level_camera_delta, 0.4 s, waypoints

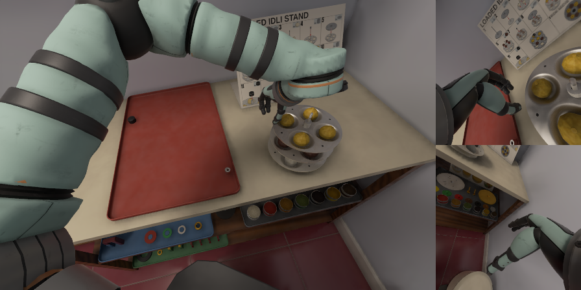R 454 434 -44, -9 100 -4, 38 7 92, 81, tips 13 -10 103, 18 89 104, 3 90 105. L 113 344 356, 0 100 0, 38 0 -93, 30, tips 13 -18 105, 20 -61 105, 6 -61 105. Base. Head 22 41. Camera 507, -6 79 61, 100 8 0

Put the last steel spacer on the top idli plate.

R499499502500500500500 L499501502500500500497t500499499i500502500m500501501 B493490513
